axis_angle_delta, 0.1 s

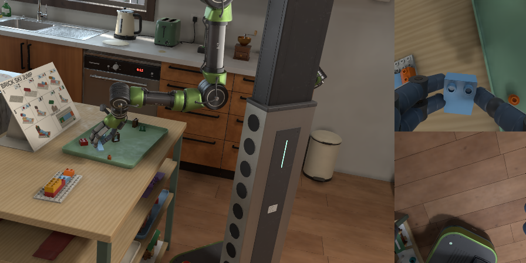R 307 -570 98, 4 -6 -100, -83 -56 0, 126, tips 0 -75 146, 12 74 147, -12 74 147. L 269 543 103, 26 44 -86, 41 -86 -31, 25, tips 0 21 144, 12 -22 147, -12 -22 146. Base. Camera -1173 1130 814, 75 -54 -38, -54 -83 12

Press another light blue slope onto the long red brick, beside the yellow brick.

right position: 0.0 0.0 0.0
left position: -2.0 3.5 0.0; rotation: -0.15 -0.42 0.89 28.0; gripper: 1.1; thumb: 0.0 -2.1 -0.9; index: 0.0 1.8 -0.6; middle: 0.0 1.9 -0.7
base: 0.0 0.0 0.0
